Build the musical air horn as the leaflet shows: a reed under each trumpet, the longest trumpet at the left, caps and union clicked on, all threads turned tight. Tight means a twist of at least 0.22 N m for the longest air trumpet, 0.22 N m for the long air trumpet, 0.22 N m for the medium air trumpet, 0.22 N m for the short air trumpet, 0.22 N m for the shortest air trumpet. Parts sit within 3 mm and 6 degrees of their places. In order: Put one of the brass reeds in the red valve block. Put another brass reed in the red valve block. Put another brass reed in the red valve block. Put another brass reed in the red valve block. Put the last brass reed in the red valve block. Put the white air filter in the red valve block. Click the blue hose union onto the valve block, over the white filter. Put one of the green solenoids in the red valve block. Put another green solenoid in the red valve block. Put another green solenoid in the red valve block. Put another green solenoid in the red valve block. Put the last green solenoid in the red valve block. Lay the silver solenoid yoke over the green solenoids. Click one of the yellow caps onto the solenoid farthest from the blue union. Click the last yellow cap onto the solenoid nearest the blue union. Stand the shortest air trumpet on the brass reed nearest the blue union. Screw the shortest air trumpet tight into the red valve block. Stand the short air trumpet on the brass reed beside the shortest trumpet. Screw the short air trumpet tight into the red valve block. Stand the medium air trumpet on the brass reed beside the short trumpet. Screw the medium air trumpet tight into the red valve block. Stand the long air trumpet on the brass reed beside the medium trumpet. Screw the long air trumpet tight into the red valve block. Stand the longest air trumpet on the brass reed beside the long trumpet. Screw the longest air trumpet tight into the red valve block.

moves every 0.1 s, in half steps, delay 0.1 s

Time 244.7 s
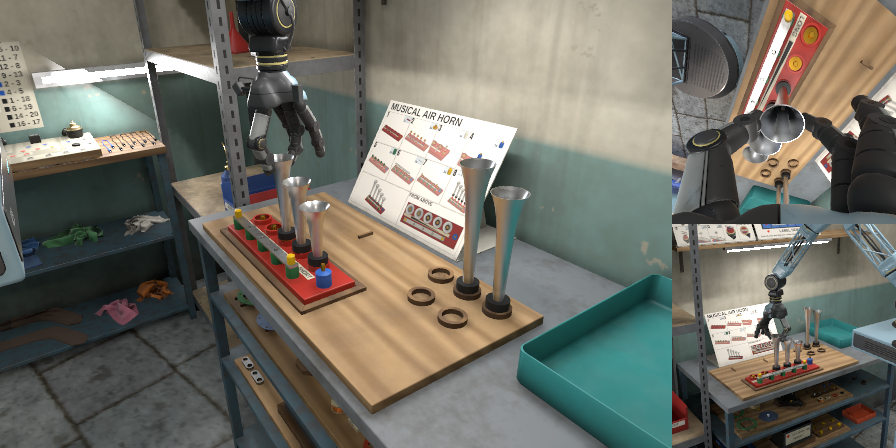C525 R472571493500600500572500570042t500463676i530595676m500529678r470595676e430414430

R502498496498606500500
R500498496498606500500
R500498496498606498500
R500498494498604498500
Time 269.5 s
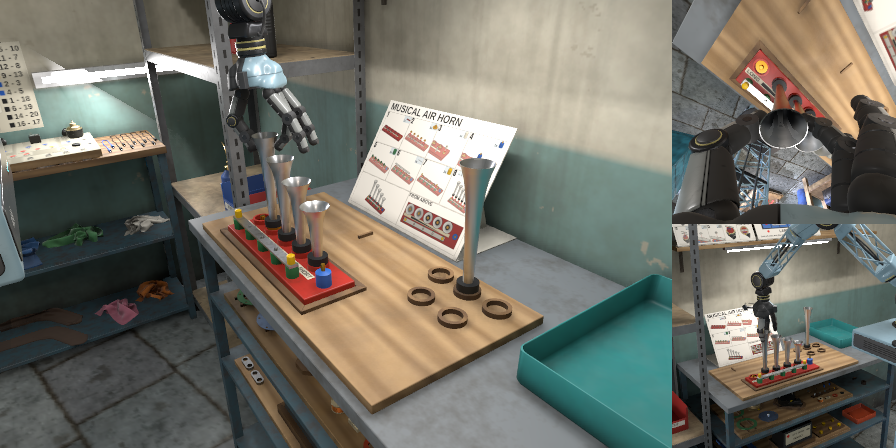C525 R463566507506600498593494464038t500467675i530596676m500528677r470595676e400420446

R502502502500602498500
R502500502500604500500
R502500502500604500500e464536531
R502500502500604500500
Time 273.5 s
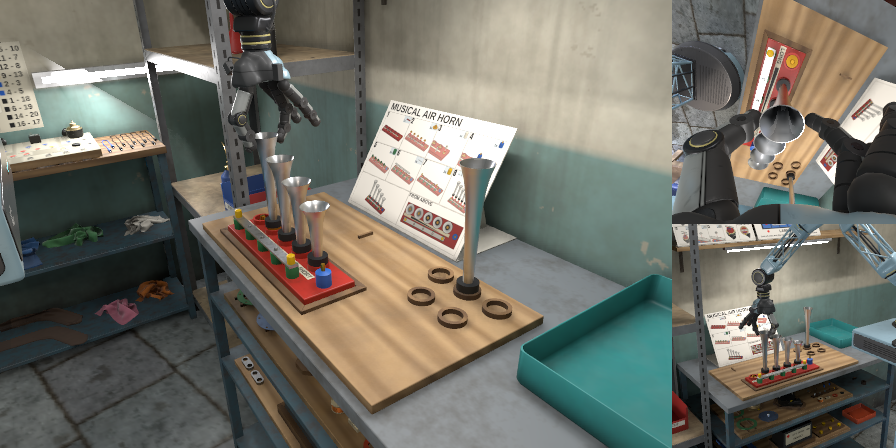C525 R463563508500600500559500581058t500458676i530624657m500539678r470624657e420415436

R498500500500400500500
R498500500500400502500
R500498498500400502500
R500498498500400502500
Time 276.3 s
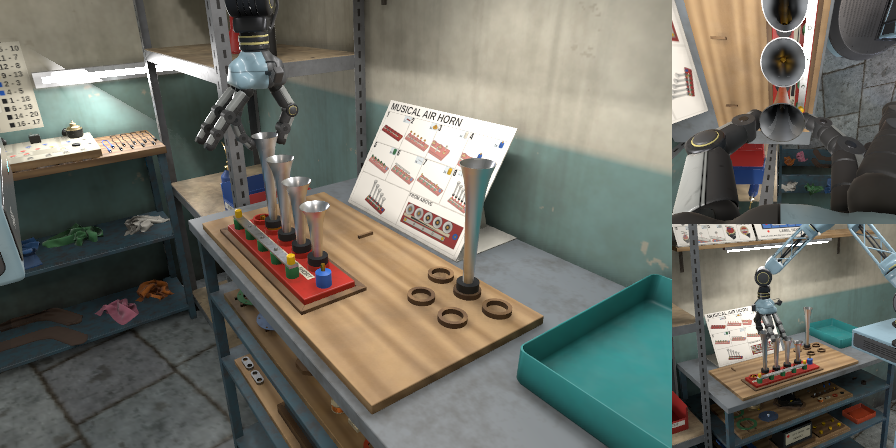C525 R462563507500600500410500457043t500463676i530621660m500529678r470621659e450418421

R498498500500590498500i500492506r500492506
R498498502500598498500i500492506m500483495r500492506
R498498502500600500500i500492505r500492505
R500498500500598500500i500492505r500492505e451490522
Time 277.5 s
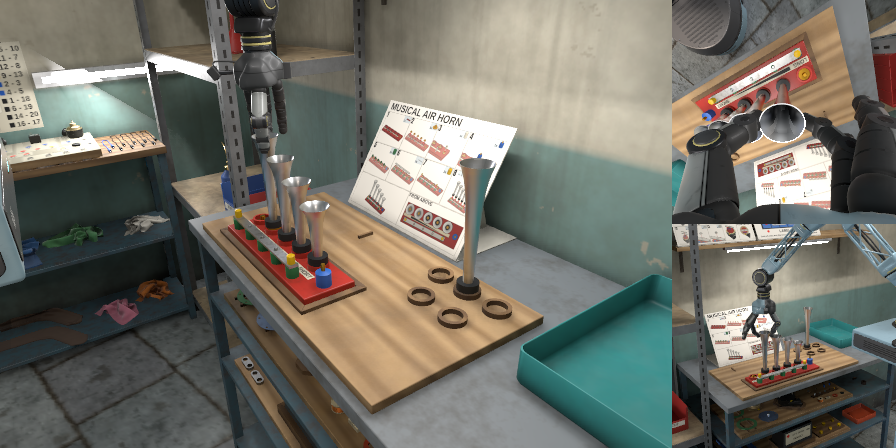C525 R463564508500600500517500599042t500464676i530597676m500529678r470596676e424415434

R500498500500602500500
R500498500500602498500
R500498500498604498500e448506526
R498498500498604500500
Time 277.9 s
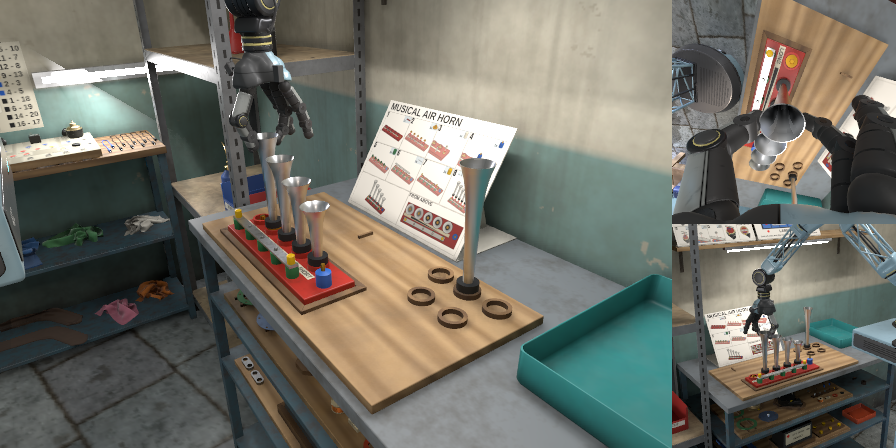C525 R463564508500600500581500559042t500464676i530597676m500529678r470596676e415415438

R498498500500600500500
R500498500500598500500
R500498500498598500500
R500498500498600500500
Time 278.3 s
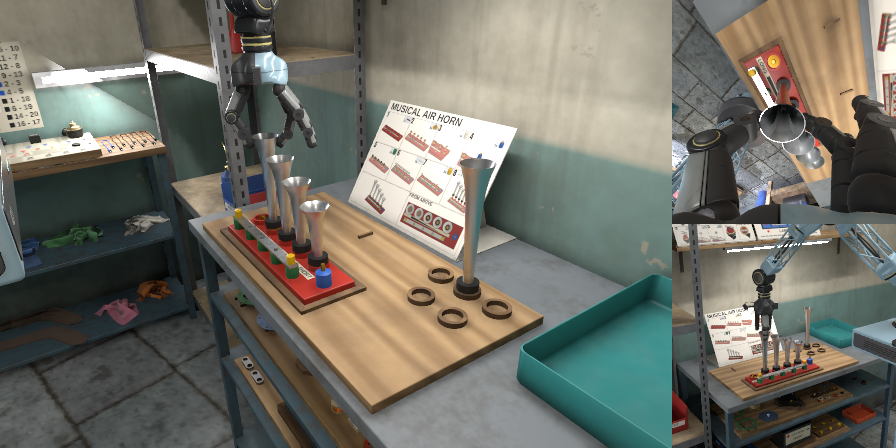C525 R463564507500600500599500488042t500464676i530597676m500529678r470596676e406417443

R500498500500600498500
R498498500500598498500e451518522
R498498500500598500500
R500498500500598500500
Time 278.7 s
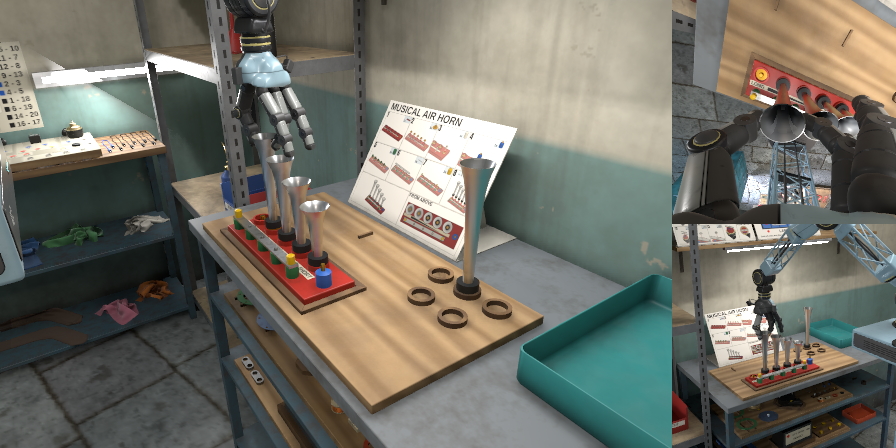C525 R463564507500600500565500424042t500464676i530597676m500529678r470596676e396421447

R500498500500598500500
R500498500500596500500
R500498500500594500500e454526523
R498498500500594500500
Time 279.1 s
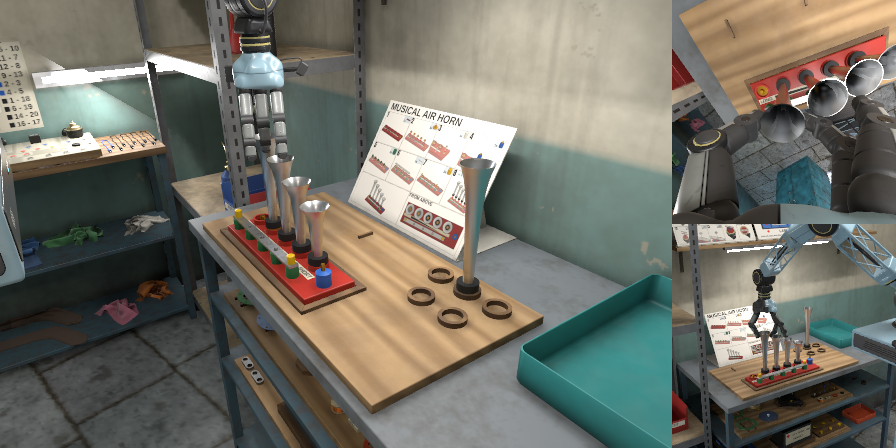C525 R462564507500600500499500400042t500464676i530597676m500529678r470596676e387426452

R498498500500594500500
R500498500500588500500
R500498500500576500500
R500498500500552500500
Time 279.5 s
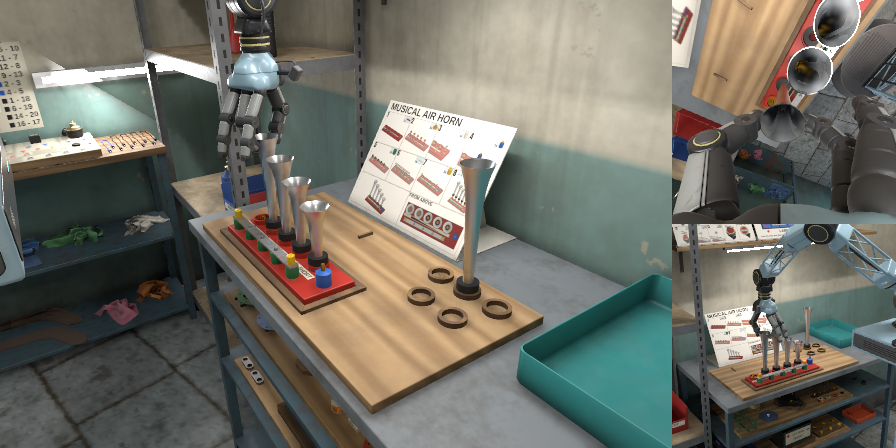C525 R462564507500600500437500423042t500464676i530597676m500529678r470596676e380431456

R500496498500524500500
R500496498
hold
hold
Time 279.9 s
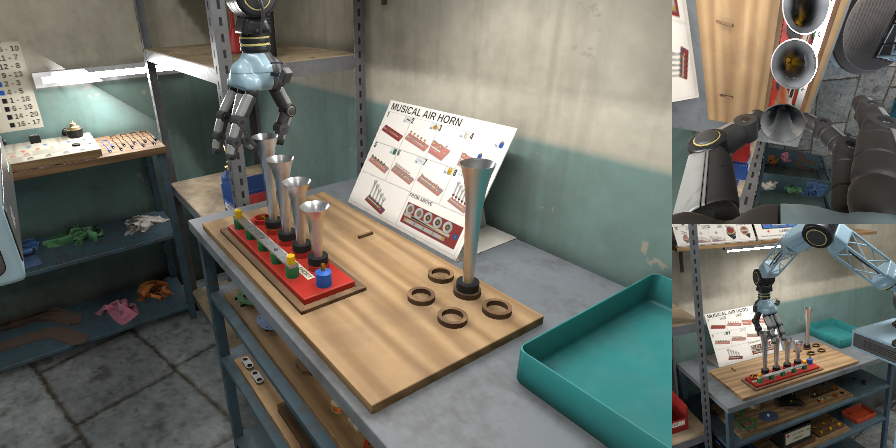C525 R462564507500600500425500434042t500464676i530597676m500529678r470596676e379432456

hold
hold
R500494498
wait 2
R500494498500498498500t500506499m500491498
R500494498500494498500t500501500m500499500
Rt500499500m500501500
R500496498500496500500
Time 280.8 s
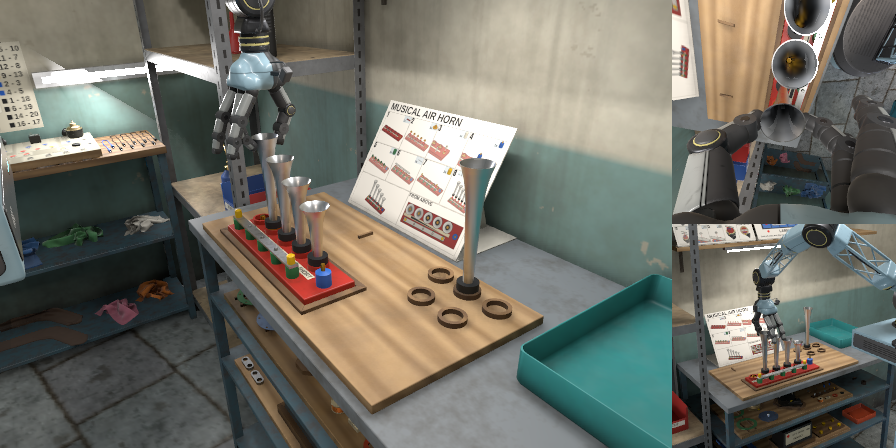C525 R462564507500600500426500433044t500463676i530597676m500530678r470596676e378432456

Rt500500499m500501499
R500498498500492500500t500499499
R500498498500466500500t500496500i500502499m500505500r500502499
R502498498500438500500t500494500i500514492m500509500r500515492
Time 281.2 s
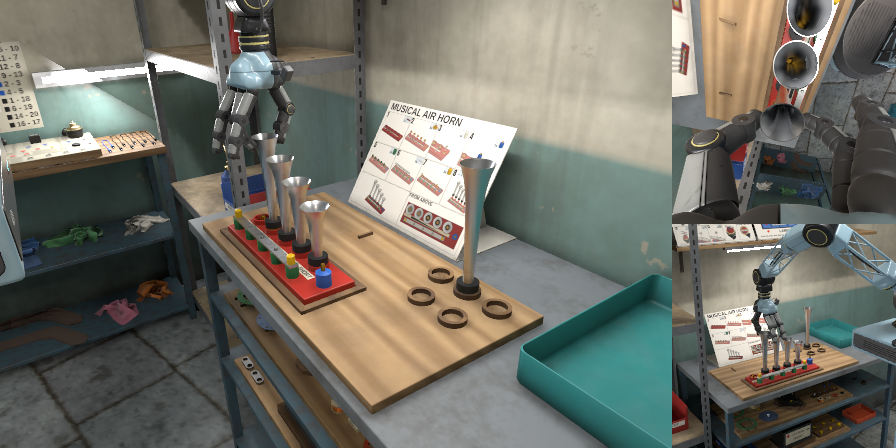C525 R462563507500600500431500428048t500461676i530597676m500532678r470596676e380431455

R502500498500418502500t500494500i500520487m500509500r500517491e531476484
R502500500500408502500i500520486m500504500r500516490
R500500500500404500500t500499500i500514489r500514489
R502498500502404500500t500502500i500509493m500499500r500512491
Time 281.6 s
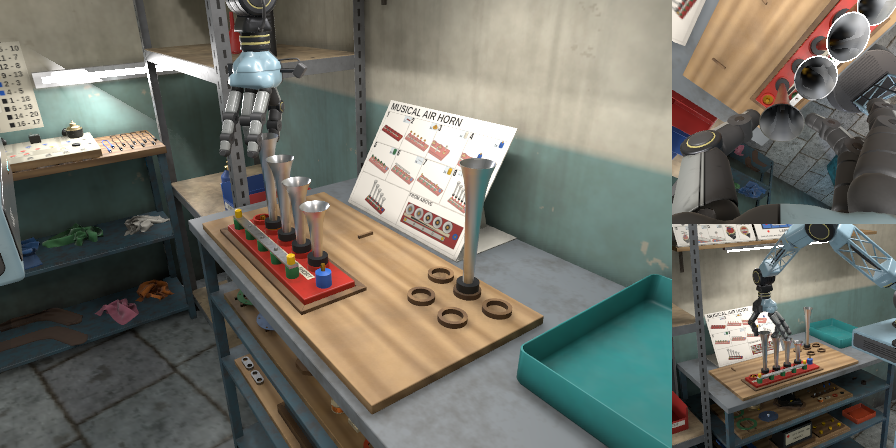C525 R462563507500600500485500401062t500455676i530617663m500540678r470613666e387426451

R502498500502404502500t500503500i500506496r500509493
R504500500500404502500t500503500r500505496
R502500500500402500500
R500498502500402500500e537482479
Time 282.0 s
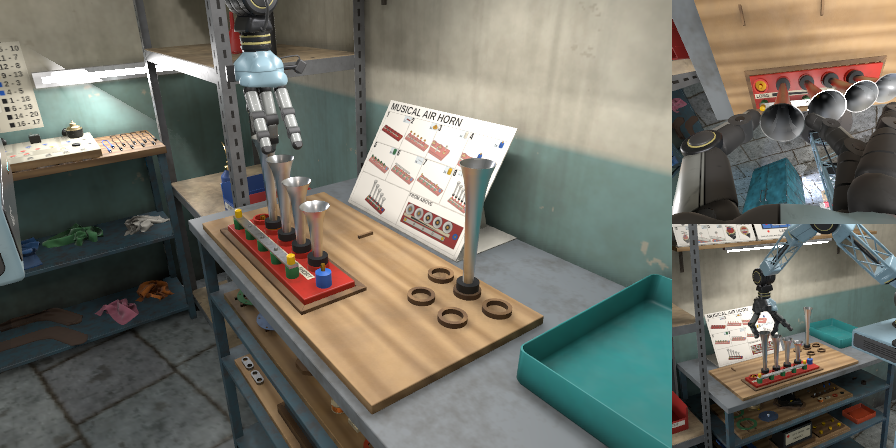C525 R463563507500600500547500412060t500457676i530625657m500540678r470624658e395422448

R500498500500400502500i500502498
R502500500500400502500
R502500502502400502500
R500498502502400502500i500503497
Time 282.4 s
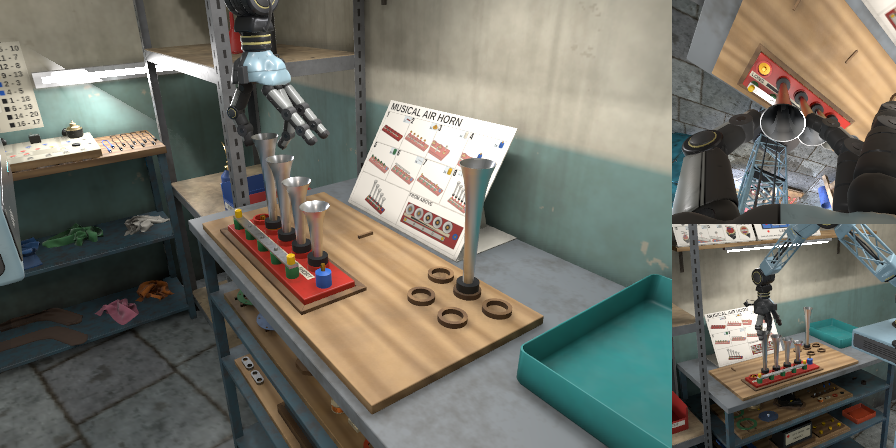C525 R463563507500600500597500476059t500458676i530623659m500540678r470625657e406417442

R500498500500400500500e537490481
R500498500500400500500
R498500502500400502500
R500500500500400502500
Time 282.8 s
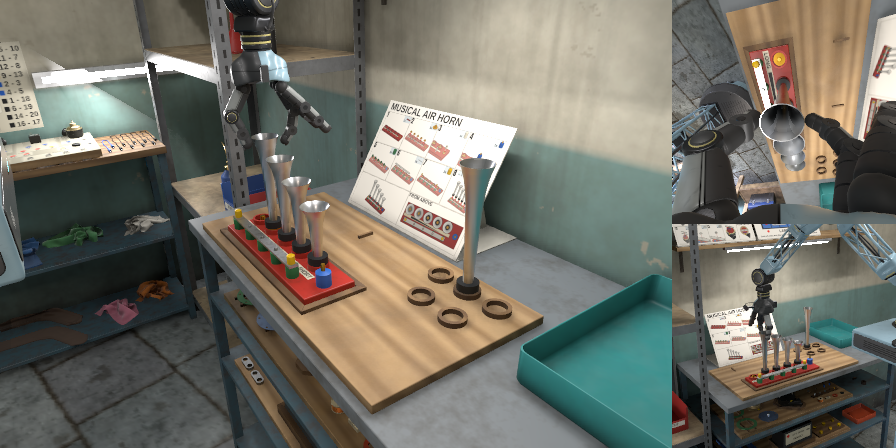C525 R463563508501600500587500549059t500458676i530622659m500540678r470625657e415415438

R500500500500400502500
R496500500500400502500
R496500500502400502500
R500500500502400500500e535498481
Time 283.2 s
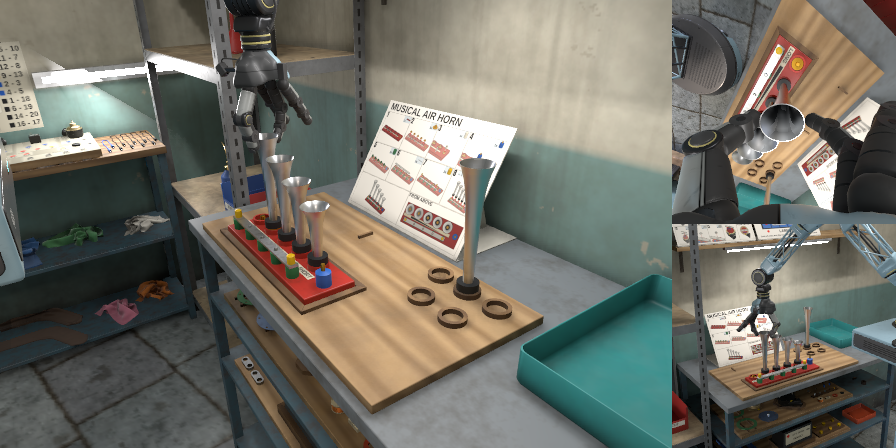C525 R462563508500600500530500595059t500458676i530622659m500540678r470625657e424414433

R500498500500400500500
R496498500500400500500
R498500498500402502500
R500500496500402502500
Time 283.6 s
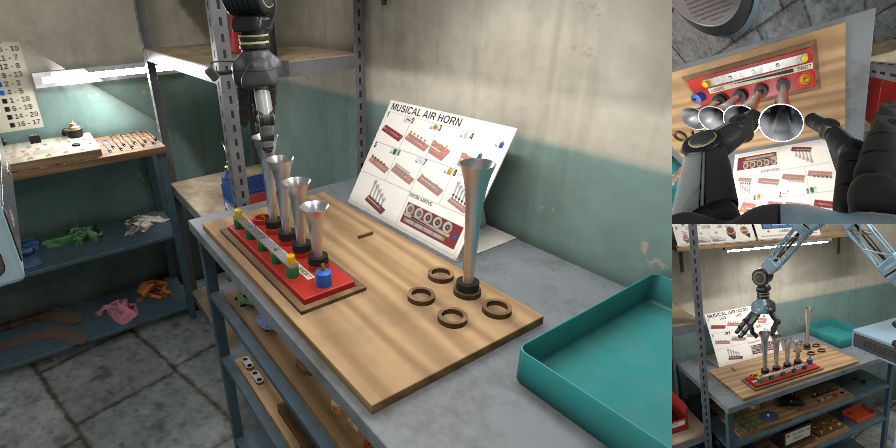C525 R462563508501600500466500594059t500458676i530622659m500540678r470625657e430414430

R500500498500400502500
R498500498500400500500
R500500498500400500500
R500500498500400502500
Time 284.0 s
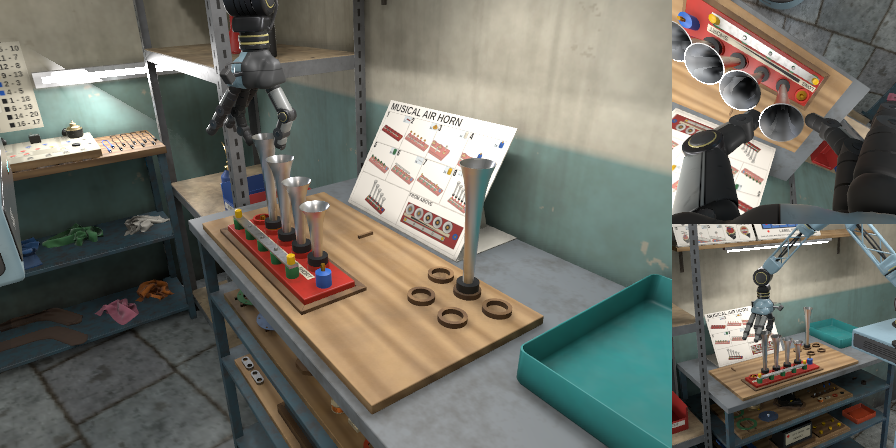C525 R462563508501600500407501537059t500458676i530622659m500540678r470625657e441416425

R502500498500400502500e541510481
R502500498500404502500
R500498498502410500500
R500500498502430500500
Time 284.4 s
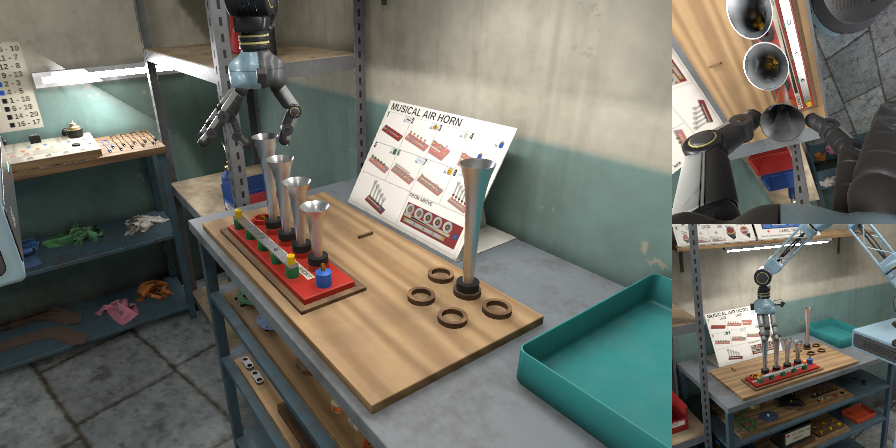C525 R462563507500600500406500465059t500458676i530622659m500540678r470625657e450418421

R500500498500464500500
hold
R500500500500500500500
hold
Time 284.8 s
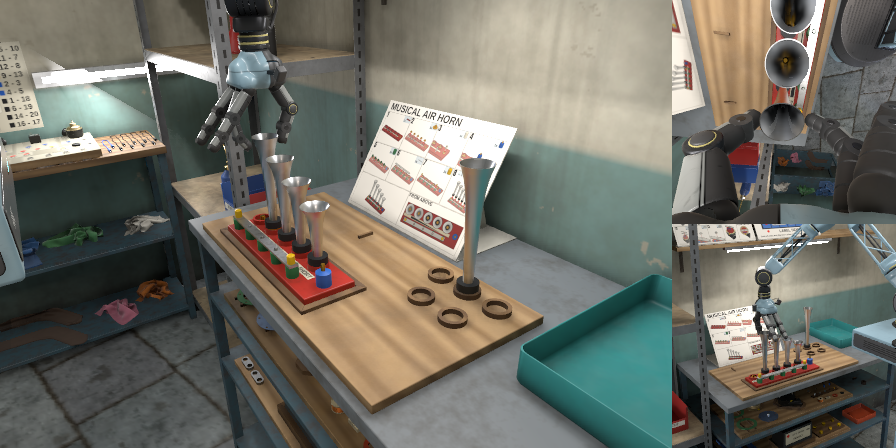C525 R462563507500600500417500444059t500458676i530622659m500540678r470625657e452419420

hold
R500498500
hold
R500500502
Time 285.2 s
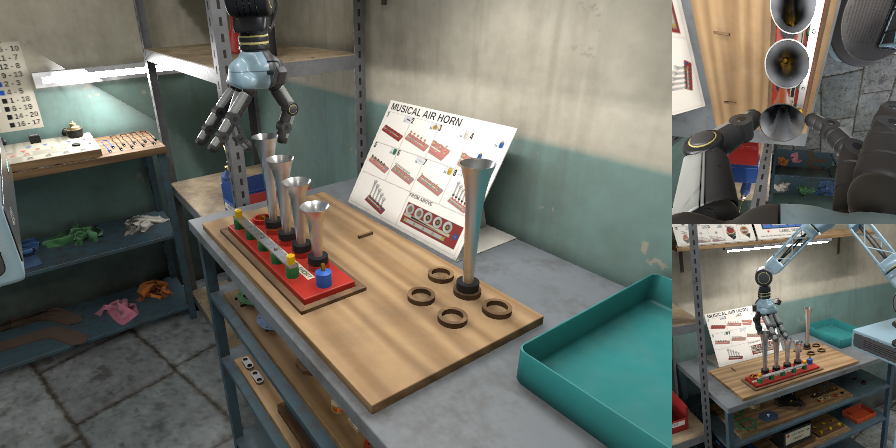C525 R462563507500600500417500444059t500458676i530622659m500540678r470625657e452419420

R500502502
hold
hold
hold
